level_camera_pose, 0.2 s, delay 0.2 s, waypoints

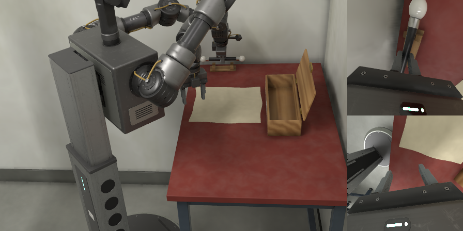R -10 1048 1669, 0 100 0, 95 0 32, 70. L 144 1126 2143, 6 92 40, -13 40 -91, 17. Base. Camera 1190, -5 56 83, 100 9 0
R497762667500600500595500532070 L536781786506592540487540409017 B500500500

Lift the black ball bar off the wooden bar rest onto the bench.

R495770667500600500599500511034 L535777778511593534471536411000
